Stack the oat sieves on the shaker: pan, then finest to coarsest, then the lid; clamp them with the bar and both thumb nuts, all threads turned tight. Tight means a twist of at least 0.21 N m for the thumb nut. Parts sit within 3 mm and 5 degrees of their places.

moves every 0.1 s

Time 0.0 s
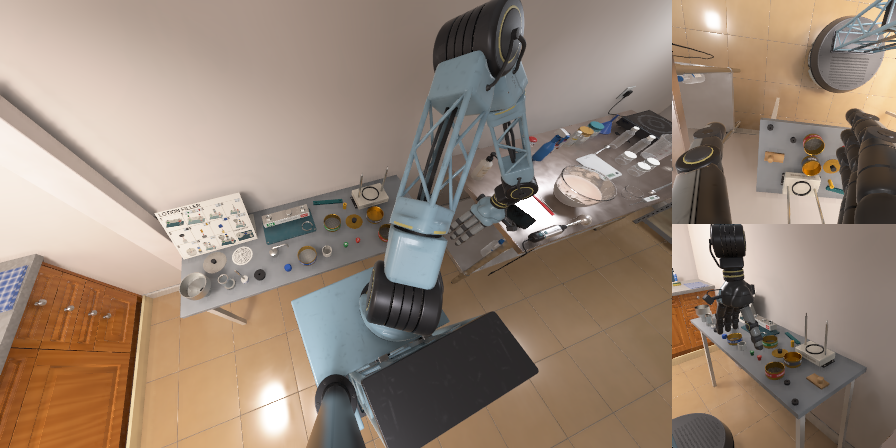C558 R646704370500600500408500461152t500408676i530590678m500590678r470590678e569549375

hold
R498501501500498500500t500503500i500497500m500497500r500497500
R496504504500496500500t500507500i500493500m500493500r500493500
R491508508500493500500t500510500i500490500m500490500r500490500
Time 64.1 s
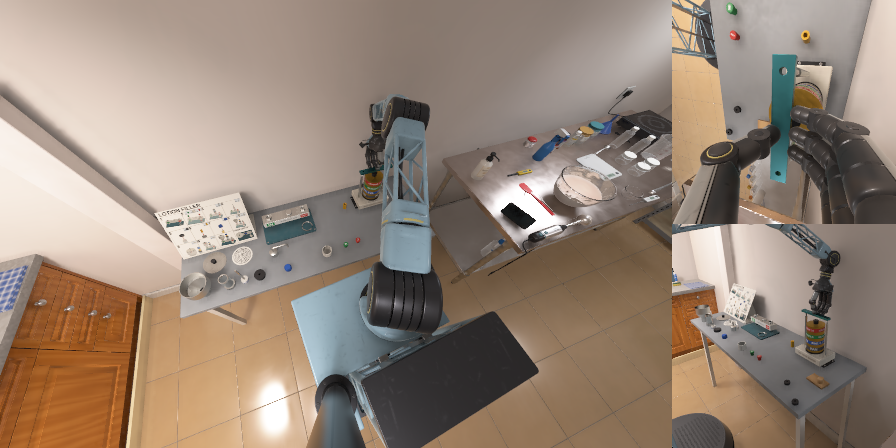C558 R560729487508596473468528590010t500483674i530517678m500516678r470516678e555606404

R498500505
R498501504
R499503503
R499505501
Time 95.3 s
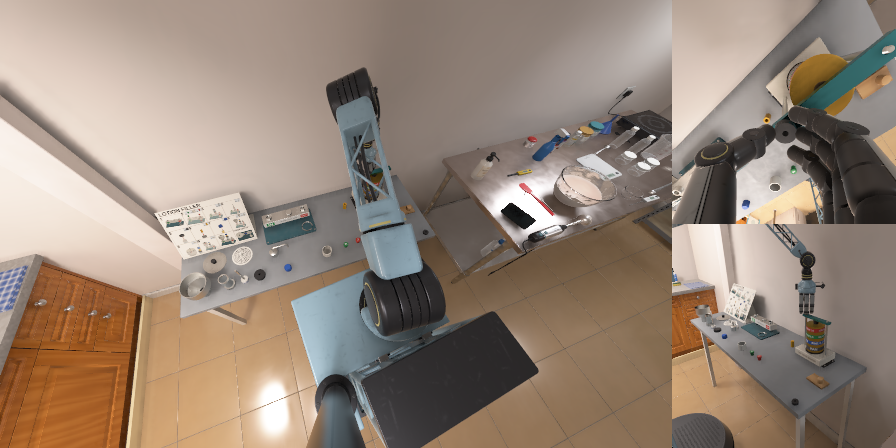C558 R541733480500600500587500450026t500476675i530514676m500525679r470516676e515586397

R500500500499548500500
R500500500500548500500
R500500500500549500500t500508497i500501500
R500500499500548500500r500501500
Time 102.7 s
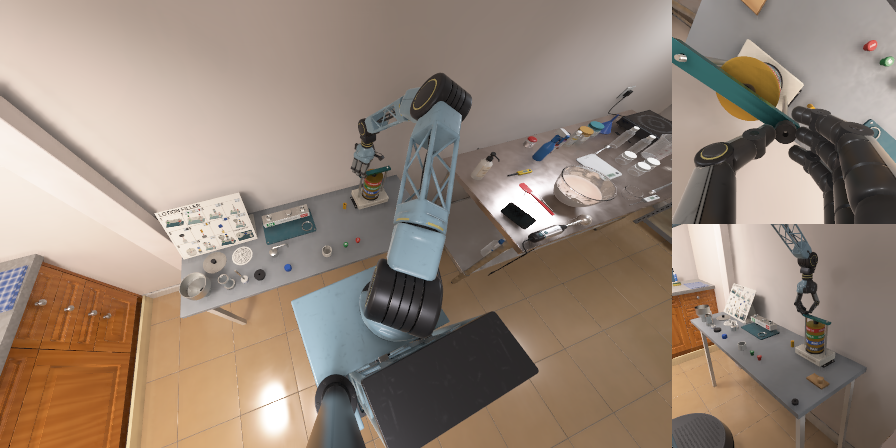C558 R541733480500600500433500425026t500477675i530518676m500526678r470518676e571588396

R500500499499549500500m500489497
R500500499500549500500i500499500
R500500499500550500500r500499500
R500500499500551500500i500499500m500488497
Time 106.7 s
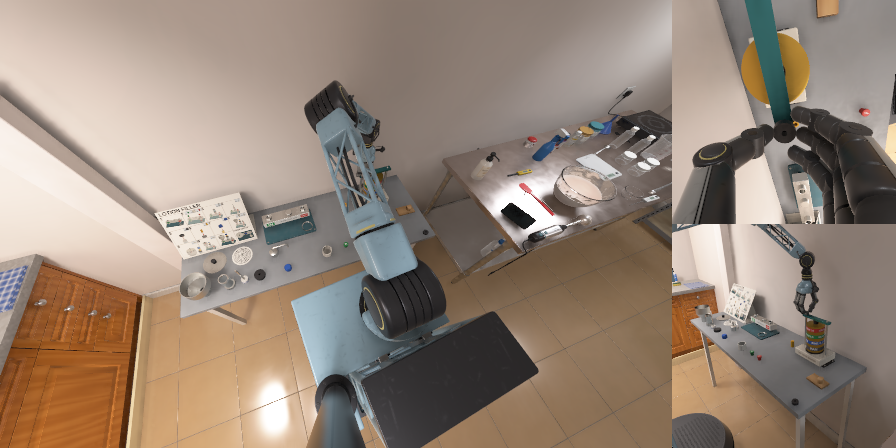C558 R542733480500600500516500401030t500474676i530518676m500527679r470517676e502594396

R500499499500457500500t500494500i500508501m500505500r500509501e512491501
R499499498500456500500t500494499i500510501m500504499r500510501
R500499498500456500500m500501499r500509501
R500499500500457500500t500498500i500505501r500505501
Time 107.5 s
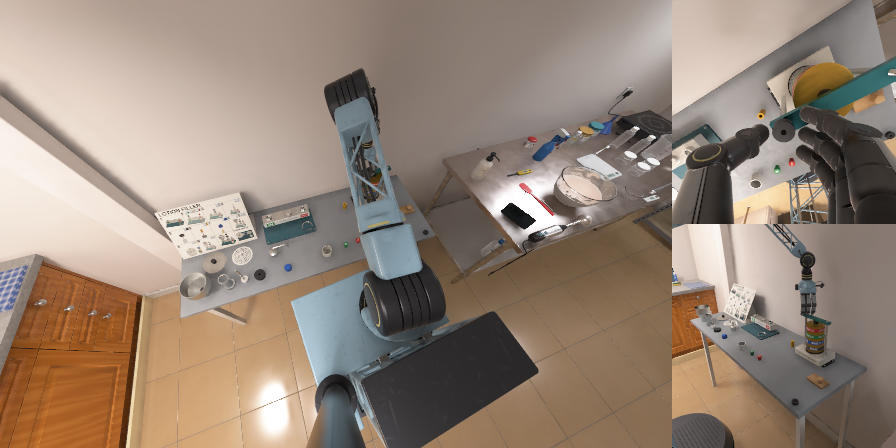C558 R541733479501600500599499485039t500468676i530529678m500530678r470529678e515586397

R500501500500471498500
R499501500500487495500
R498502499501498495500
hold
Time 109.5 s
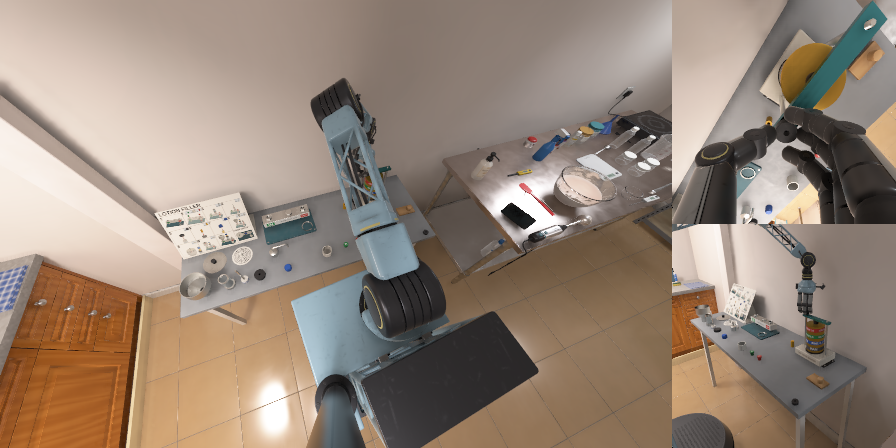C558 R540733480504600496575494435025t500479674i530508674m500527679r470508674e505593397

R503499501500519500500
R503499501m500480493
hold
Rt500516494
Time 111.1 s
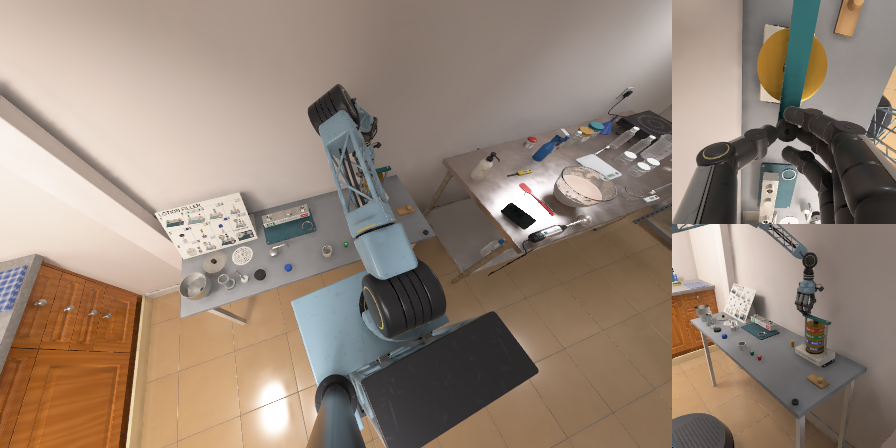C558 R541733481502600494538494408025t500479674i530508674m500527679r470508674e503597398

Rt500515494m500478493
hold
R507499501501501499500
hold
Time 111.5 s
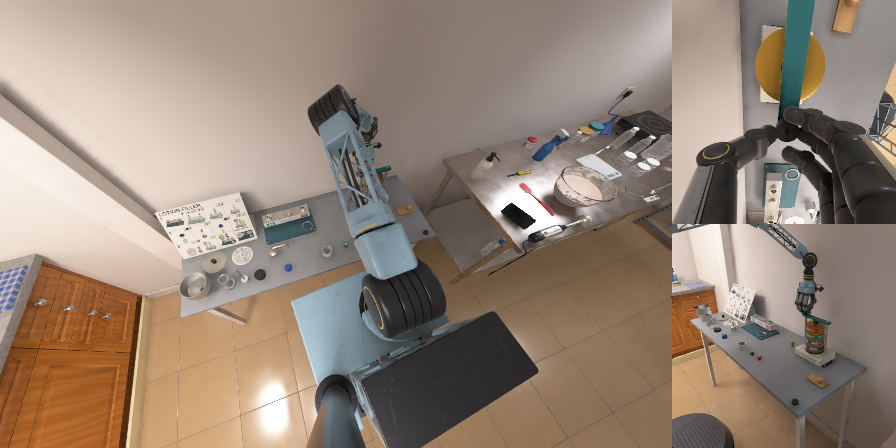C558 R541733481502600495536494407025t500479675i530508674m500527679r470508674e503597398

hold
R508499501500509500500
R509499501500516500500
R509499501500513499500
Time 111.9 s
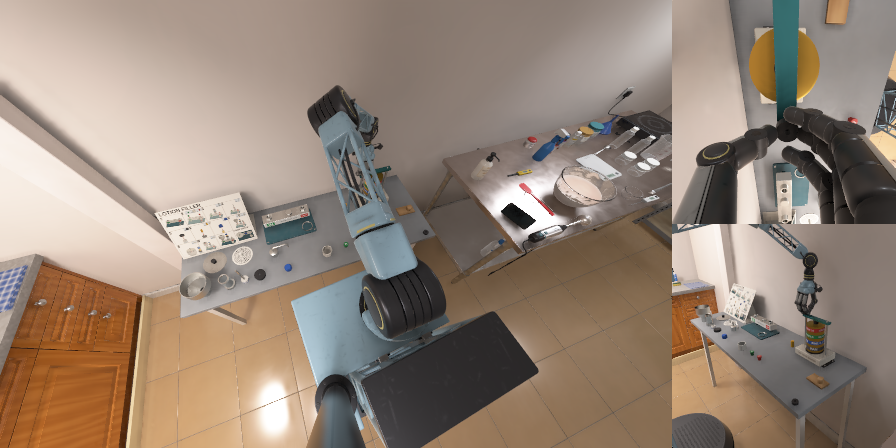C558 R541733481501600494523494403025t500479675i530508674m500527679r470508674e503597398

R508499501500505499500
hold
Ri500498500m500476492r500498500
R507500500500501500500
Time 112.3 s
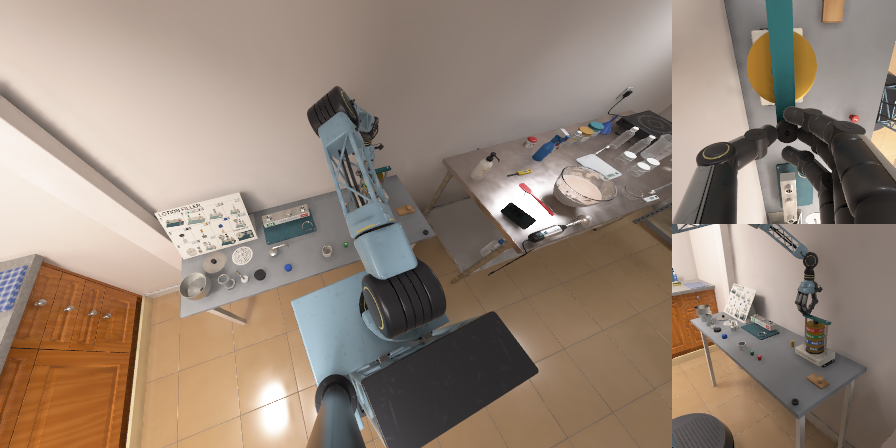C558 R541733481501600494521494402025t500479675i530507674m500528679r470508674e503598398

R508500500500508500500
R508499500500515499500
R507500499500512499500
hold
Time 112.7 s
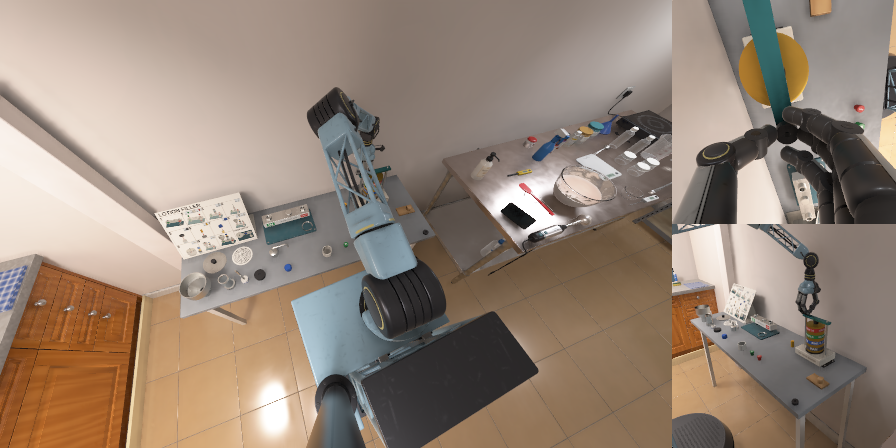C558 R542733481500600494506494400025t500479675i530506674m500527679r470506674e503599398

hold
R505500499500509500500t500516494m500475491
R505500498500516500500e496505500
R505500498500512500500e496503499
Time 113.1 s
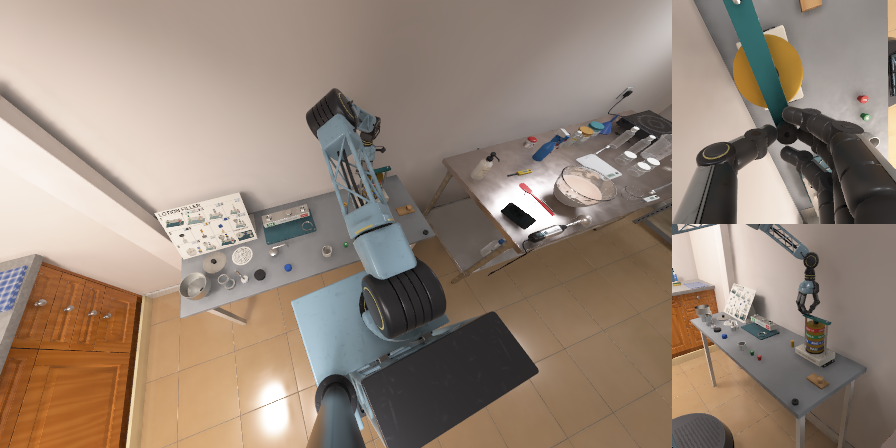C558 R542733481499600494492494400025t500479675i530506674m500527679r470506674e502599398

hold
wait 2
R504499499t500508497m500487496
Rt500499500m500499500
R504499498500501499500i500501500m500501500r500501500
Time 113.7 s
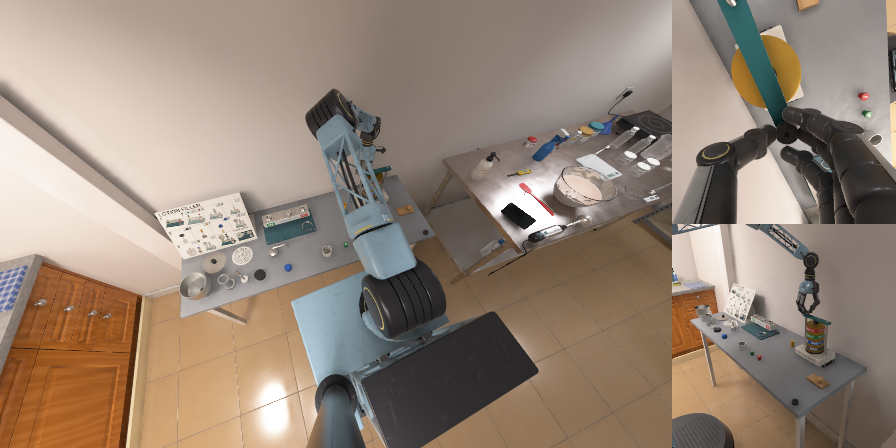C558 R542733481499600494491494401027t500478675i530506674m500528679r470506674e501600398

hold
R501499499t500500499i500502500m500501500r500502500
R500498500t500499500i500502500r500502500
R501491500t500496500i500506501m500505500r500506501
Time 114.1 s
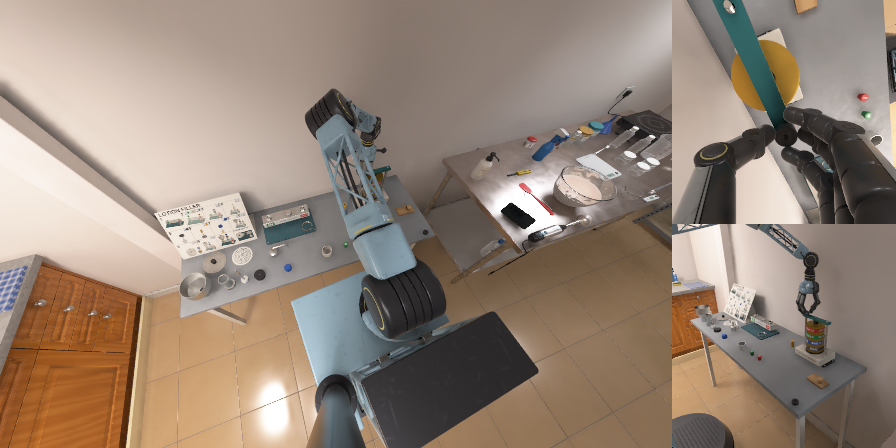C558 R543733481500600494490494401029t500476675i530508674m500529679r470508674e501600397

R502483498500498500500t500490500i500516502m500507499r500516502
R505480495500493500500t500487501i500521504m500508499r500521504
R510484491501487500500t500486501i500522503m500509499r500522503
R518490486501478500500t500491501i500515502m500506500r500515502
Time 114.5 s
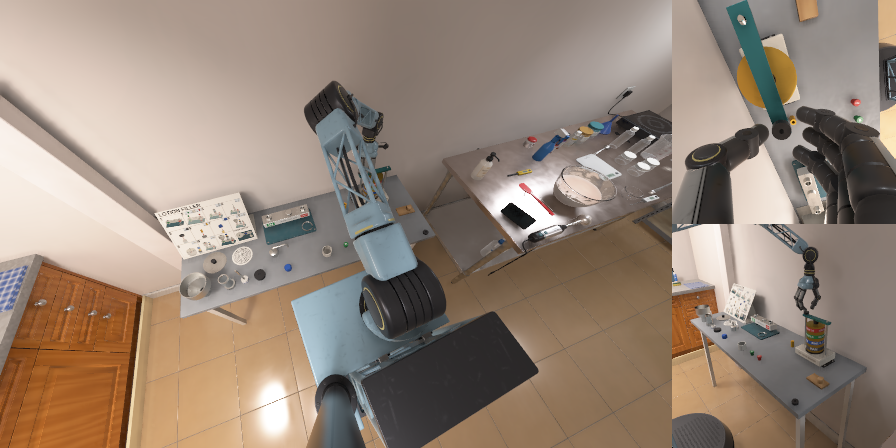C558 R545726479500600495500495400049t500465676i530527677m500537679r470527677e501593396

R525496481500471500500t500496501i500509501m500502500r500509501
R529502478500467500500t500499500m500499500
R530506478500464500500m500498499
R530510478500463500500m500497500
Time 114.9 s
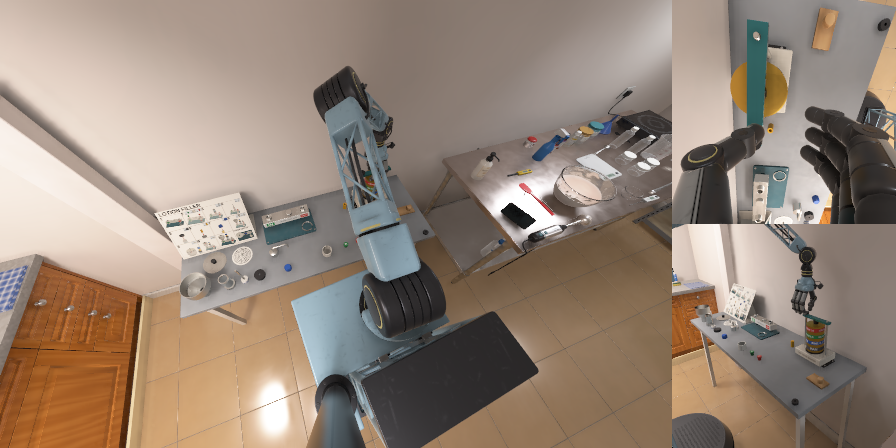C558 R556726470502600496545496411054t500461676i530536678m500539678r470536678e509584395

R530513478500462500500
R531517479501461500500m500498500
R531520480501461500500
R532522480500461500500
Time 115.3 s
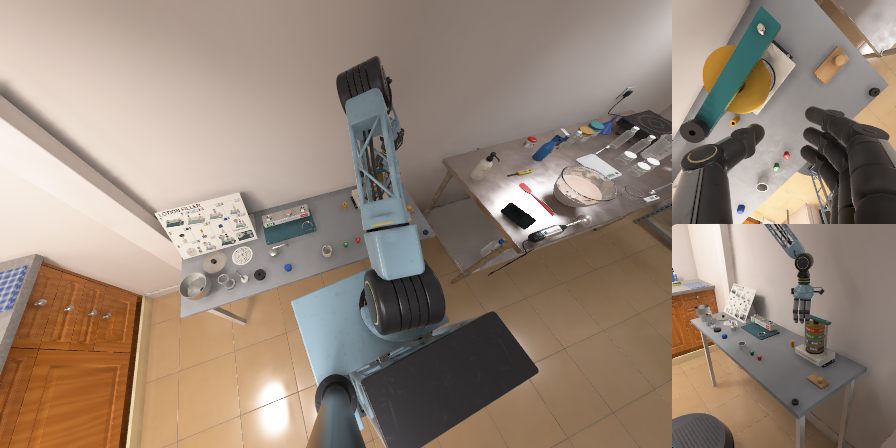C558 R569733462503600499585497448052t500461676i530536678m500537678r470536678e524579396

R531523481500460501500
R531524482500460501500
R532525481500460500500
R532525481500460500500
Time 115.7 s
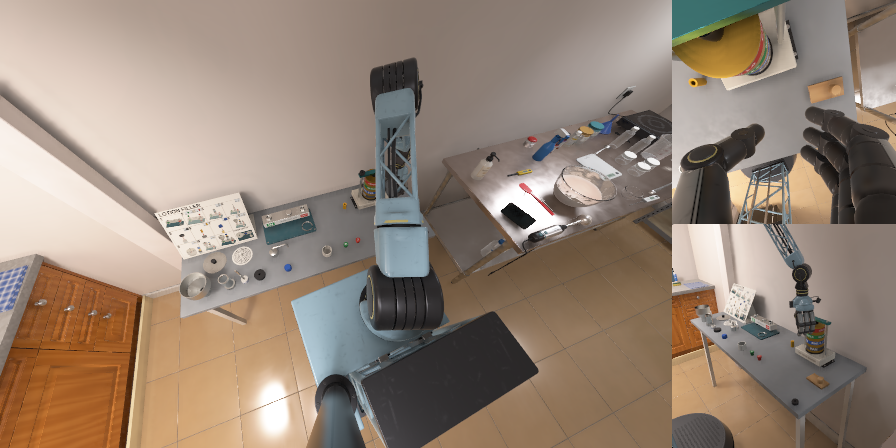C558 R582744454503600500600497504052t500461676i530536678m500536678r470536678e543580398

R531524481500460501500
R532524481500460501500
R532525481500460501500
R531525481500460500500
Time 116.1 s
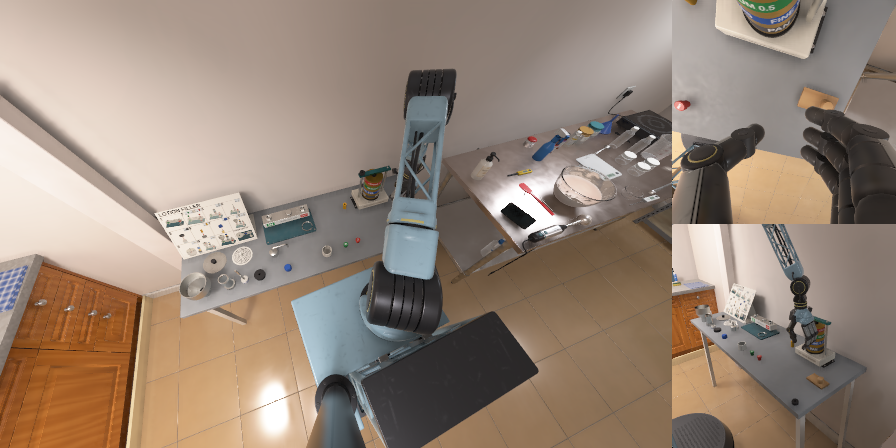C558 R595754446501600501581498559052t500461676i530536678m500536678r470536678e566584396

R531525482500461500500
R532525481500461500500
R532525481500460500500
R532524482500460500500
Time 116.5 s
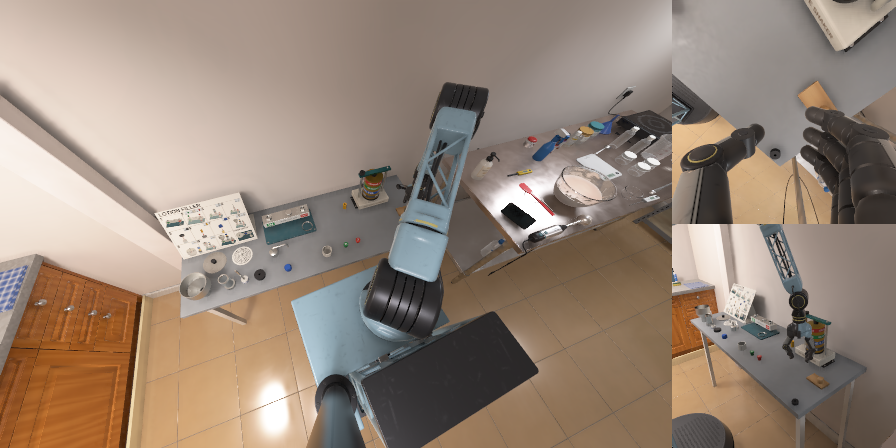C558 R609765438501600501535499594052t500461676i530536678m500536678r470536678e586591392

R531525482499460500500
R531525481499461500500
R531525481500461500500
R532525481500460500500
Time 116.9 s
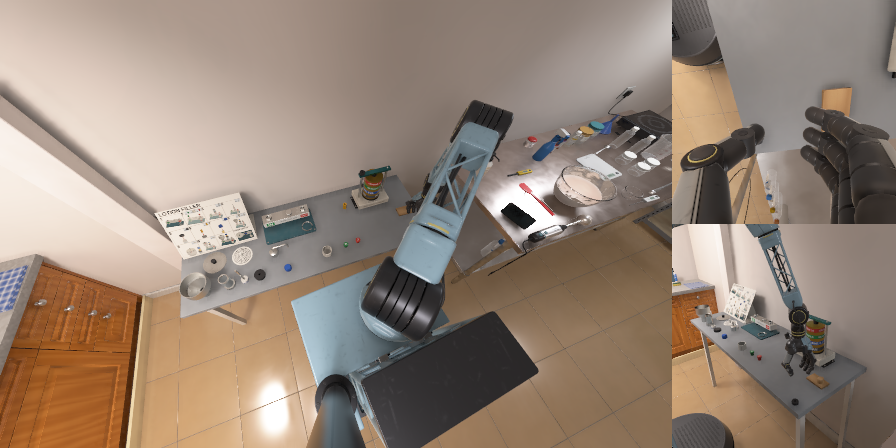C558 R622775431500600500478500598052t500461676i530536678m500536678r470536678e604601386

R532525481500460500500
R531524482500461499500
R529523482500463499500
R525520486501468500500
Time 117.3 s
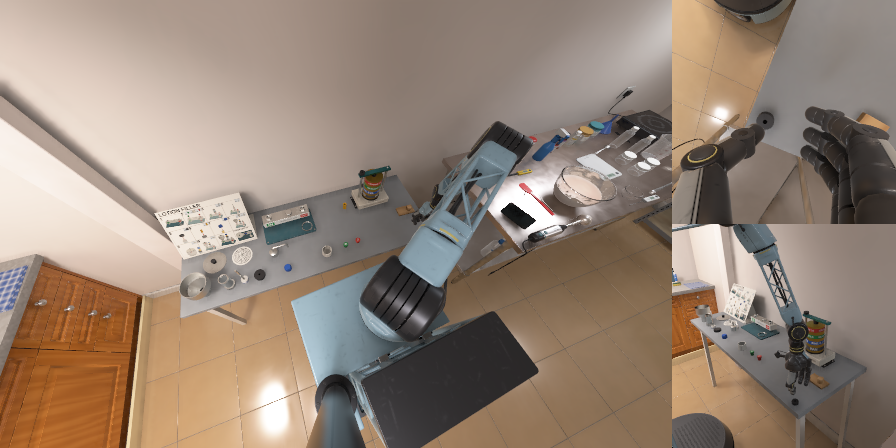C558 R634786423500600500428500570052t500461676i530536678m500536678r470536678e619611377

R520516488500475500500
R514511492500483500500
R507506496500490500500
R504503497501495499500
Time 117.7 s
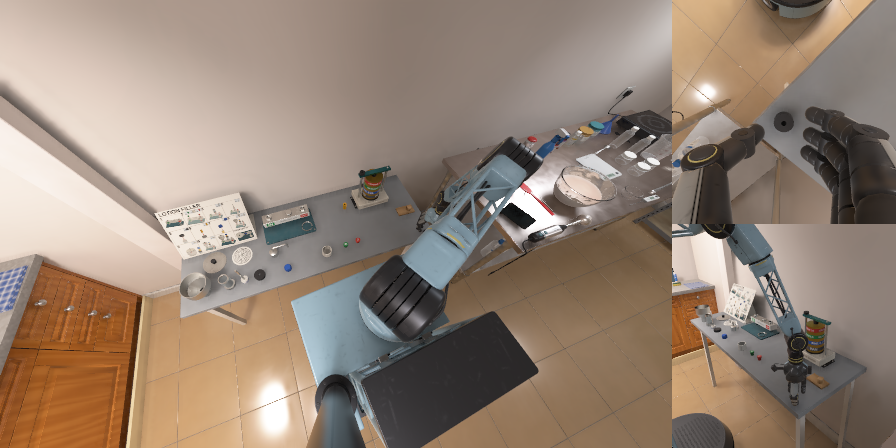C558 R641791420499600499412500548052t500461676i530536678m500536678r470536678e627617371

hold
R499500500500500500500
hold
hold
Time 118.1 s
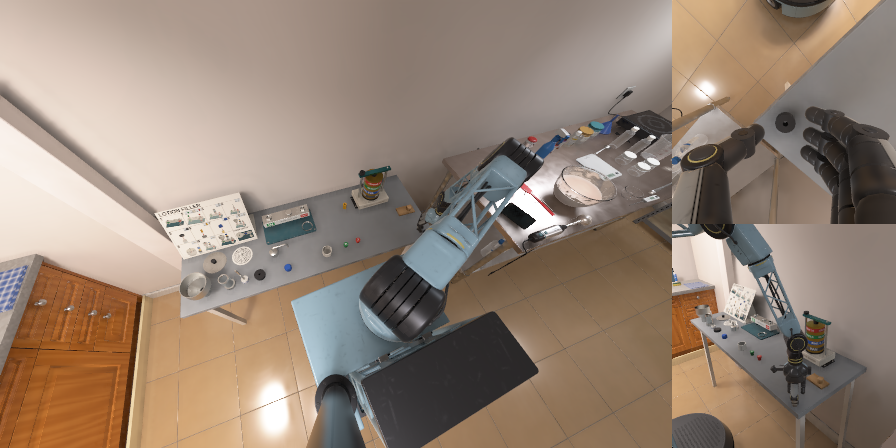C558 R641791420500600500411500546052t500461676i530536678m500536678r470536678e627617371

R498505499t500502500i500498500m500498500r500498500
R496511500t500505500i500495500m500495500r500495500
R496517500t500509500i500491500m500492500r500491500
R499517500t500511500i500489500m500490500r500489500
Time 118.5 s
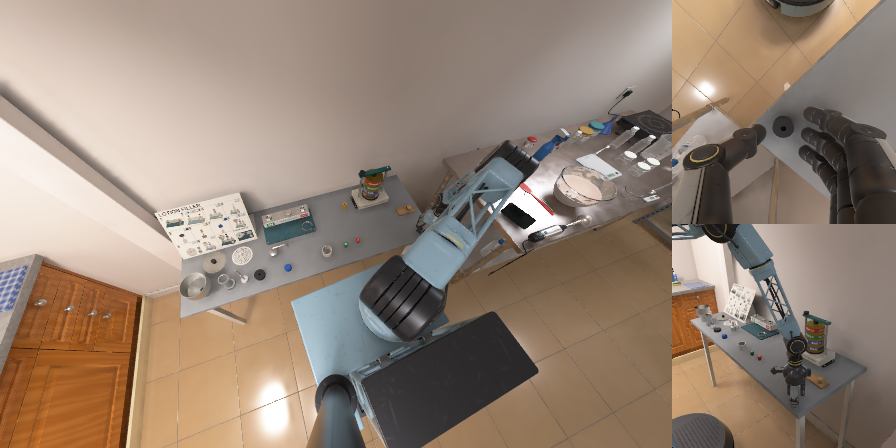C558 R640795420500600500411500546044t500465676i530532678m500532678r470532678e626621372

R500512499t500512500i500489500m500489500r500489500
Rt500503499i500498499m500498499r500498499
Rt500507498i500497499m500496499r500497499
Rt500510496i500496498m500494498r500496498
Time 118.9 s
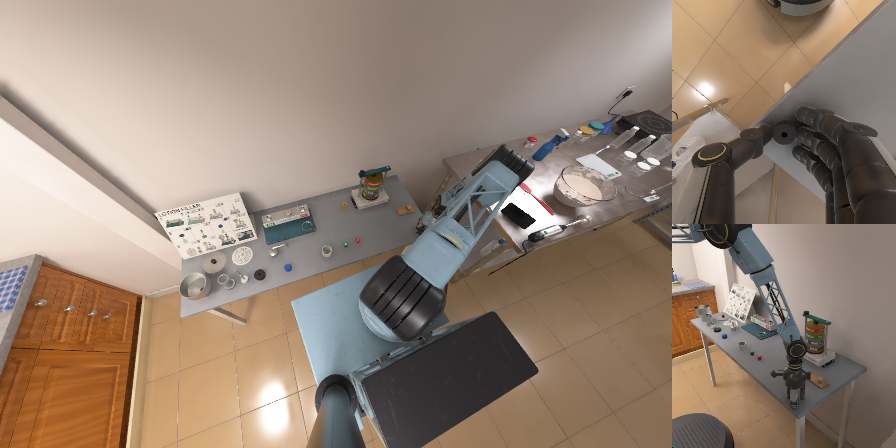C558 R640798420500600500411500546029t500473675i530524678m500526678r470524678e626624372

Rt500511497i500494499m500493499r500494499
Rm500492498
Rt500507498m500490497
R499499500t500507498i500498500m500488497r500498500
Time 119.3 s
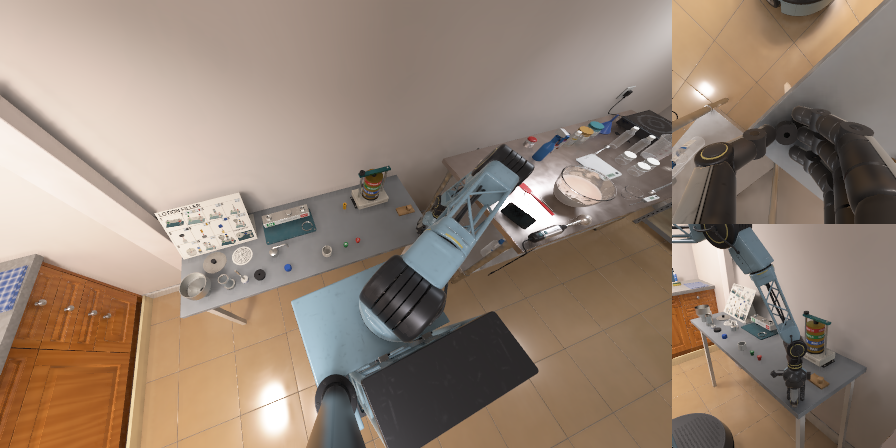C558 R640798420500600500411500546026t500478674i530518677m500527679r470518677e626624372

R499492500i500498500r500498500
R499484501500499500500
R496474505500497500500m500487497
R491468510500493500500
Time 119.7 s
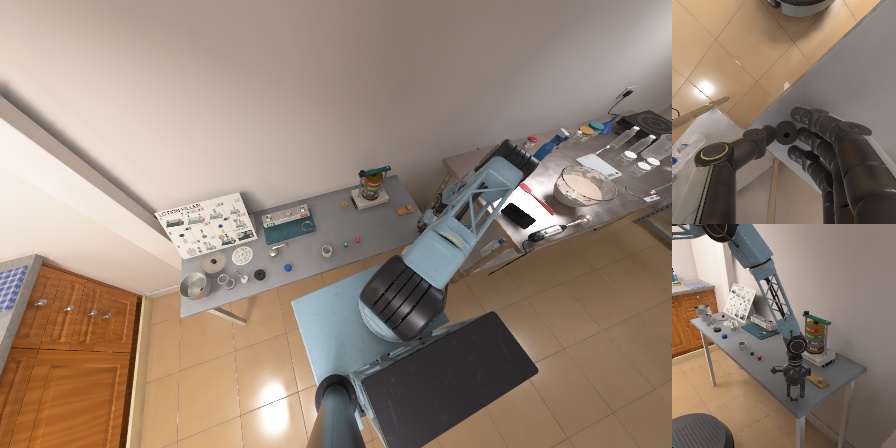C558 R639792420500600500410500545026t500478675i530517677m500527679r470517677e625618372

R482463520500487500500
R474461529499481500500
R468460536499476500500
R465460538500474500500
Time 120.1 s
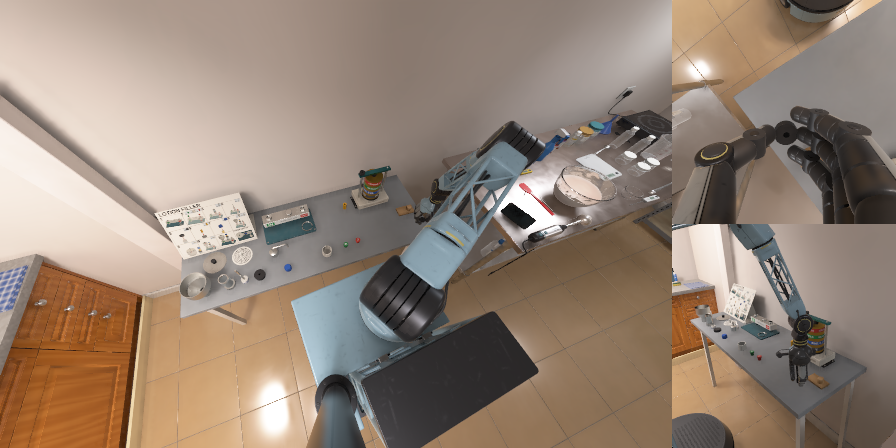C558 R630776431500600500402500520026t500477675i530516676m500527679r470516676e621606375

R465460539500474500500
R464460539500474500500
R465461540500474500500
R465461539500473500500
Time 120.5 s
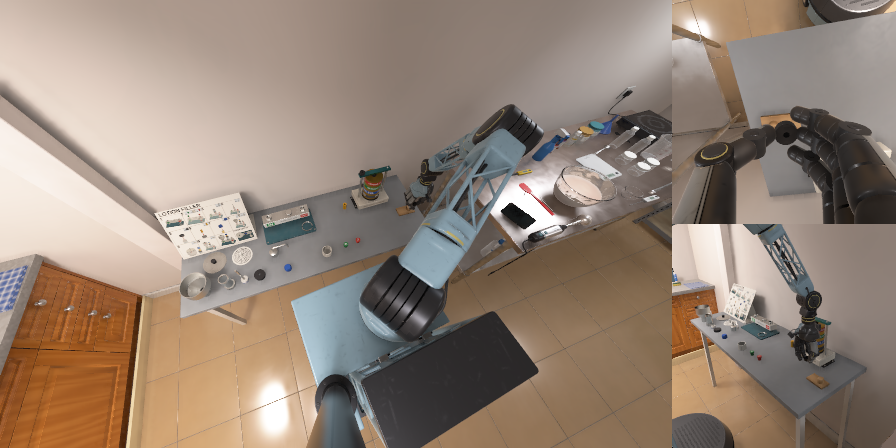C558 R615760447501600500402501482026t500477675i530516676m500527679r470516676e614598378

R465460540500473500500
R465461539500474500500
R464461539499474501500
R464461540500474501500
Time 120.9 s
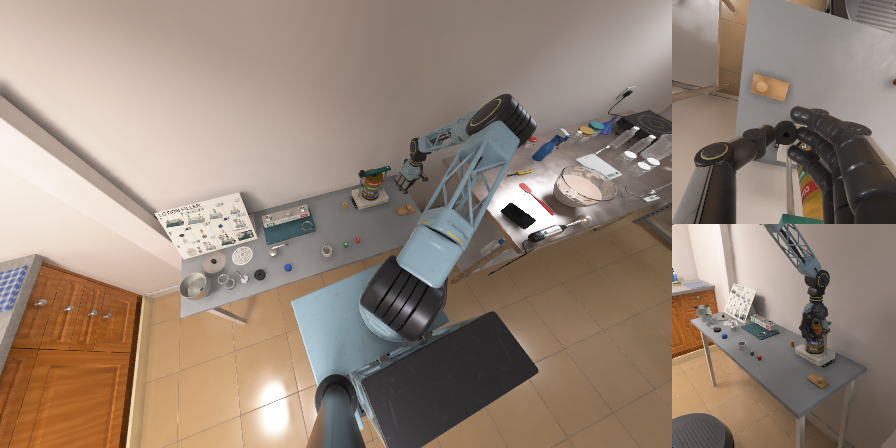C558 R600743464500600500416500446026t500477675i530516676m500527679r470516676e608593381

R465462540500474500500
R465464539500474500500
R467471538500475500500e484509513
R470481536500477500500
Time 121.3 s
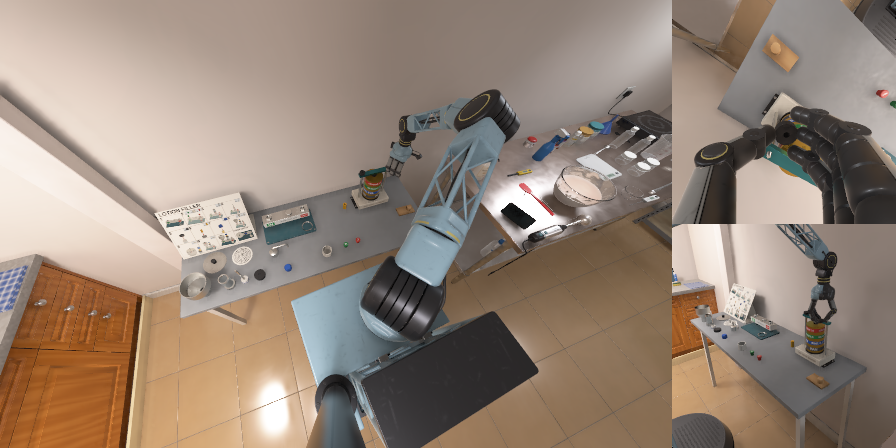C558 R586728481500600500442500419026t500477675i530516676m500527679r470516676e601594386

R475494532501481500500t500506499m500487496
R479503527501484500500
R485505519501489500500
R491504512500494500500t500507498
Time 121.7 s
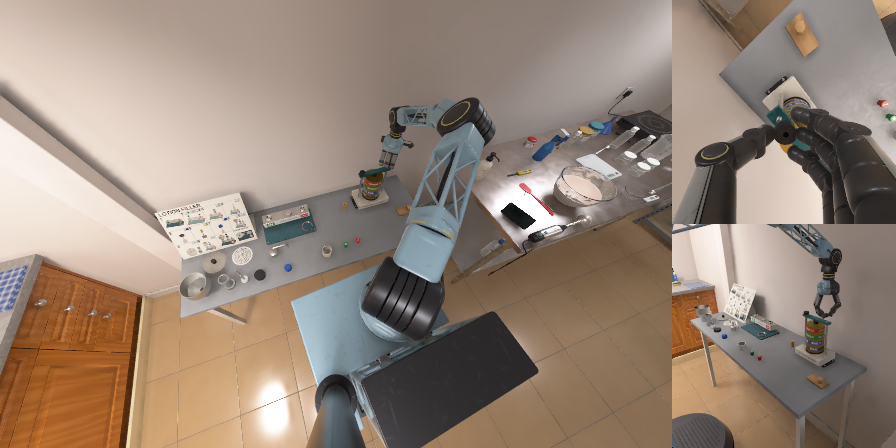C558 R577728492500600500463499407026t500476676i530516676m500526679r470516676e594603392

R497502505500497500500
R499501501501499500500t500506498m500489496
hold
Rt500505499m500489497
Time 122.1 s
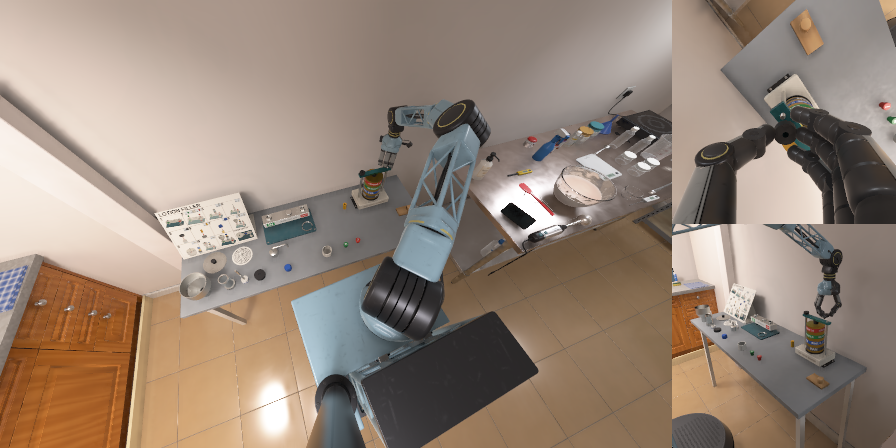C558 R576728493500600500465500406026t500476676i530516676m500526678r470516676e593604393

hold
hold
Rt500506498
hold
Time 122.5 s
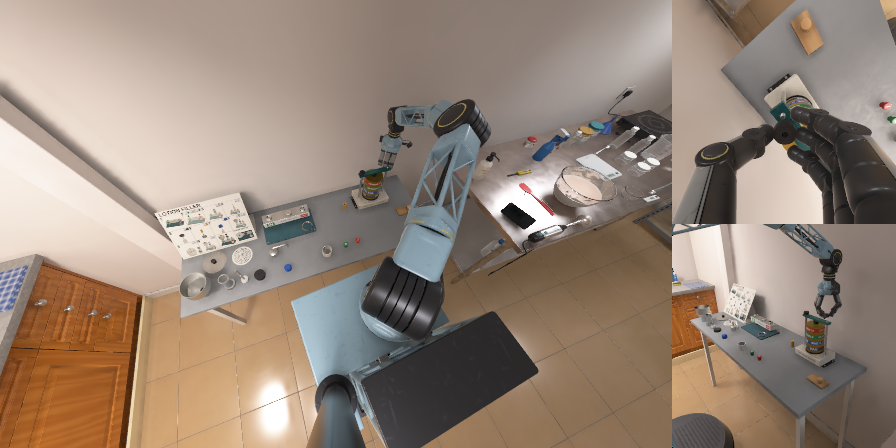C558 R576728493500600500465500406026t500475676i530516676m500525678r470516676e593604393

R499499500t500506498i500501500m500491497r500501500
hold
Rt500505499
R500500500
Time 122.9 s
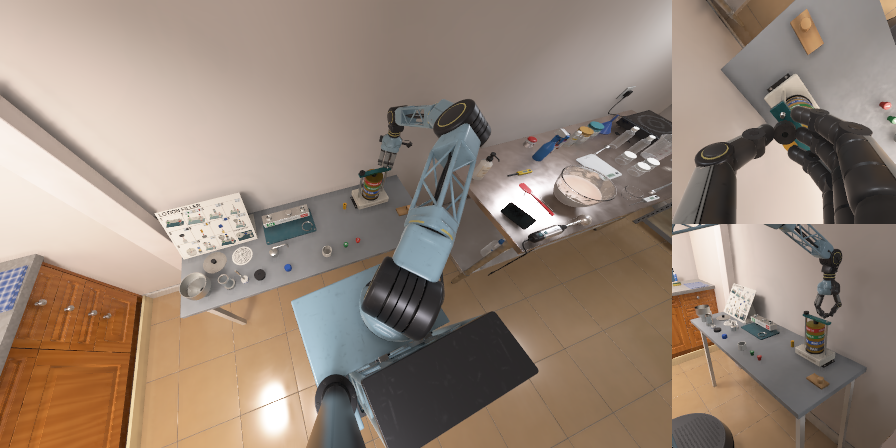C558 R576728493500600500465500406026t500476676i530517677m500525678r470517677e593604393

hold
R501501500t500507498
R506504500498500500500
R512507500497500501500
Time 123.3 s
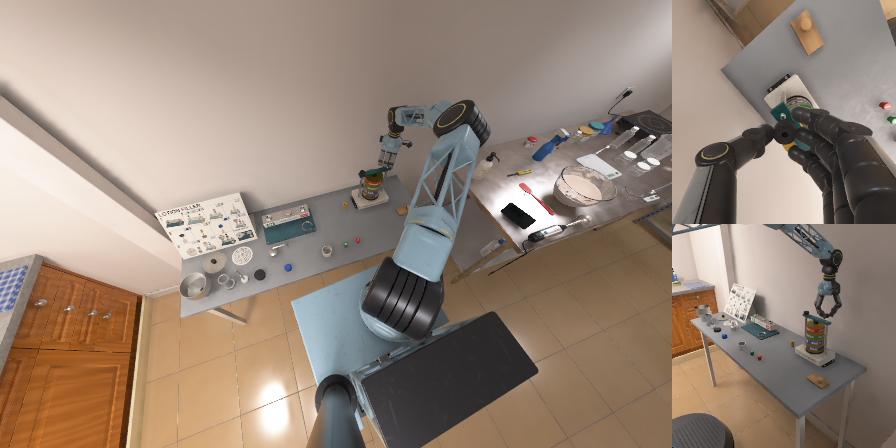C558 R577729493500600499465499406026t500475676i530517677m500525678r470517677e593605393

R510508500
R505507500
R500505500
R499506500t500505498
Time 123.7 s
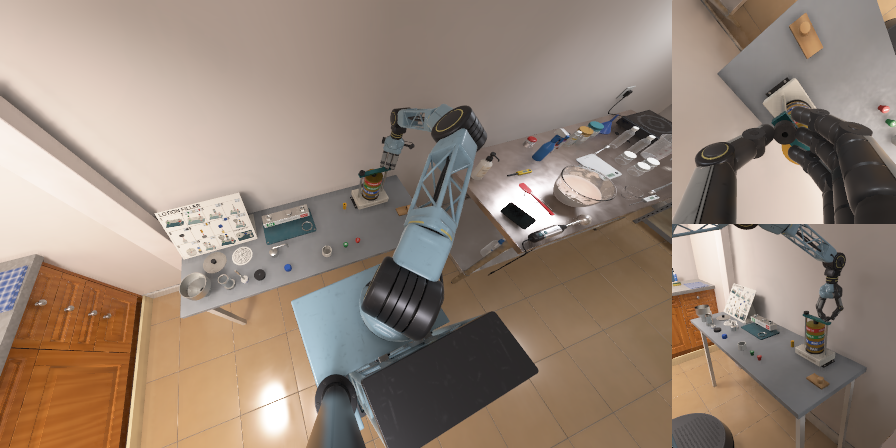C558 R579732493499600497465497406026t500475676i530517677m500525678r470517677e593609393

hold
R500502500
Rt500505498m500490497
Rt500507498i500499500m500489497r500499500
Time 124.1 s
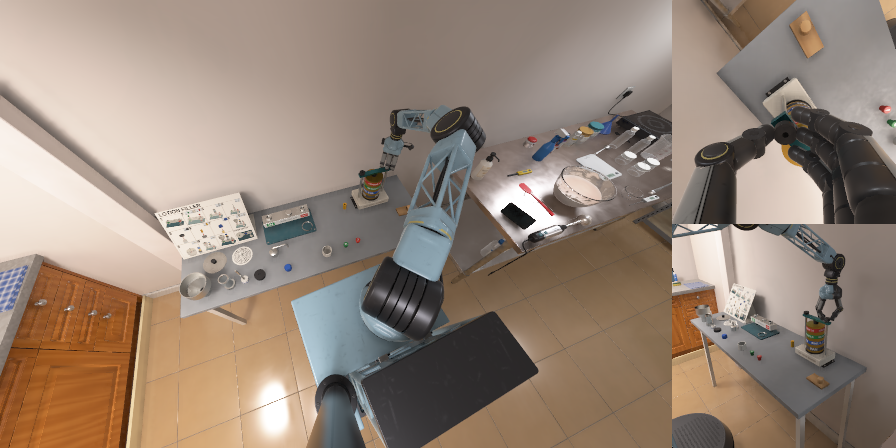C558 R579733493499600497465497406026t500476676i530517677m500526678r470517677e593609394

R500500500500502500500t500509498i500498500m500488497r500498500
R500500499500511500500t500510497
R500500499500521500500
R500500499501532499500t500509497e498494500
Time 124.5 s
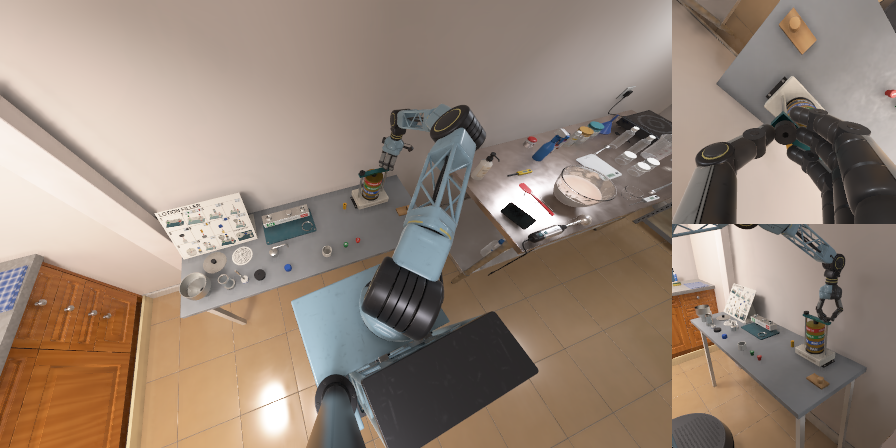C558 R579733493499600498446497416026t500476676i530516677m500526678r470516677e592608394

R500500499501540499500t500507498m500489497
R500500499501544499500t500506498i500501500m500490497r500501500
R499500499501544499500t500505498
R499500499500544499500
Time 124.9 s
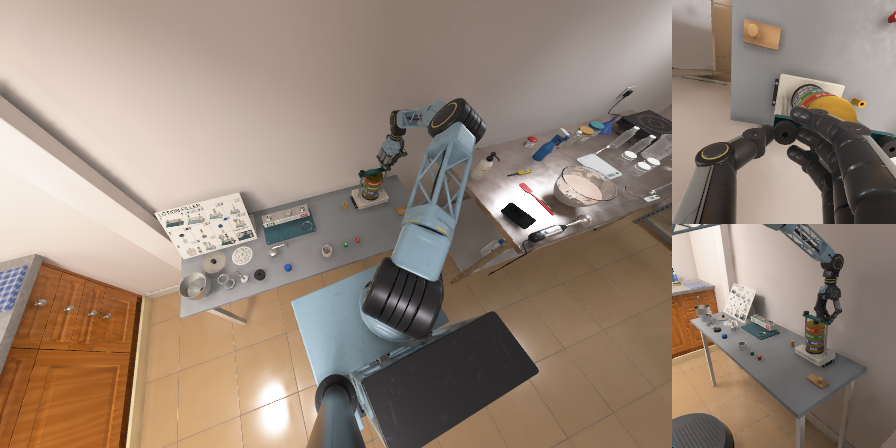C558 R579733493500600500407500463026t500476676i530516677m500525678r470516677e590604394

R500500499500545500500m500489497
R500500499500546500500t500508497
R499500499500546500500t500509497i500499500m500488497r500499500
R499500499500546500500t500510497
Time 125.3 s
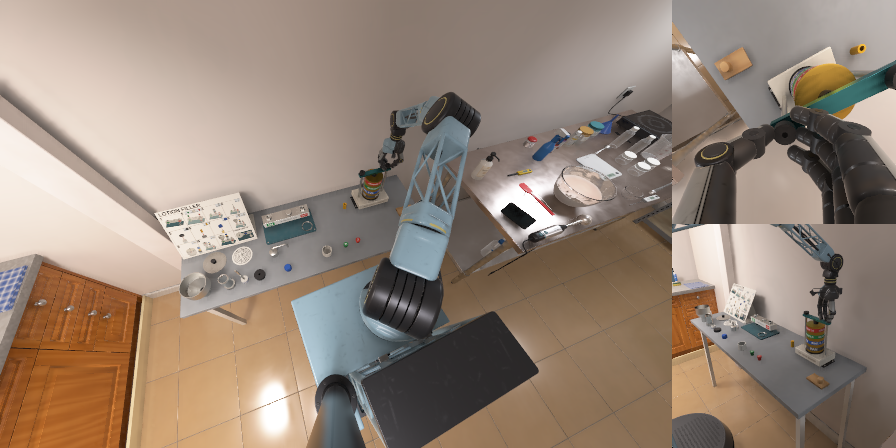C558 R579733493500600500404500529026t500476676i530516677m500525678r470516677e584600396

R499500499500546500500e489494503
R499500499500547500500
R499500499500547500500
R498500499500548500500t500508498m500490497
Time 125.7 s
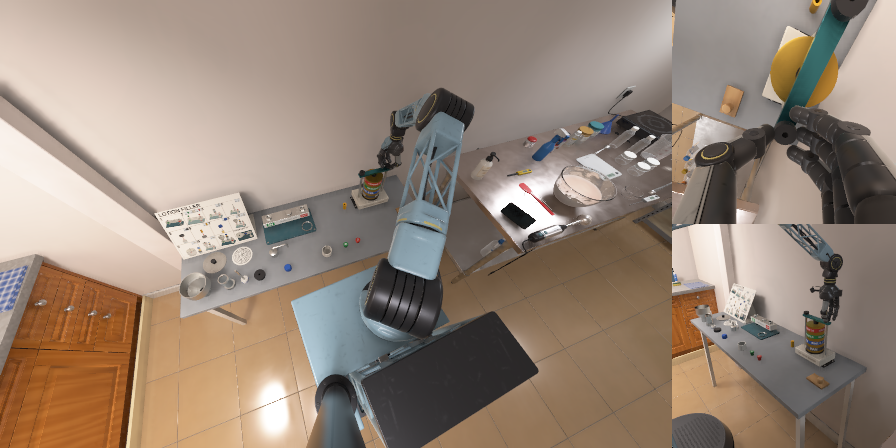C558 R579733492500600500444500583026t500476676i530515677m500525678r470516677e579598397

R498500499500548500500t500507498
R498500500500548500500i500501500r500501500
R498500500500548500500
R498500500500548500500t500506498
